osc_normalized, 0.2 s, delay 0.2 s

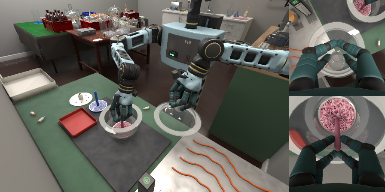R 587 3 125, 37 3 -93, -9 100 0, 8, tips 19 -10 130, 19 14 131, -19 7 130, -19 -4 130. L 458 204 250, 34 -16 -93, -44 -90 0, 0, tips 19 6 129, 19 -6 128, -19 -20 131, -19 20 131. Base. Camera 855 391 602, -60 -53 -60, -68 73 3

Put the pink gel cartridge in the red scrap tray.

[0.002, -0.003, 0.092, 0.000, 0.000, 0.000, 1.00, 0.000, 0.000, 0.000, 0.000, 0.000, 0.000, 0.000, 0.000, 0.000, 0.000, 0.000, 0.000, 0.000, 0.000, 0.000, 0.000, 0.000, 0.000, 1.00, 0.000, -0.040, -0.020, 0.000, 0.054, -0.027, 0.000, 0.056, -0.023, 0.000, -0.056, -0.023, 0.000, 0.000, 0.000]
